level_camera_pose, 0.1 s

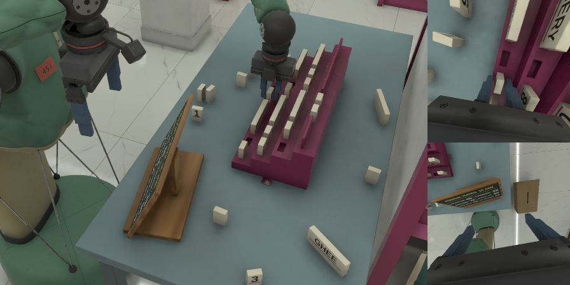R -188 516 609, 0 100 0, -24 0 -97, 110. L 161 835 1034, 0 100 0, 93 0 -37, 27. Base. Camera 877, 0 70 71, 100 0 0
R453629402500600500476500403110 L540709508500600500593500463027 B500500500

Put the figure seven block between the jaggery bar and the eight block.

L540705508500600500593500463027
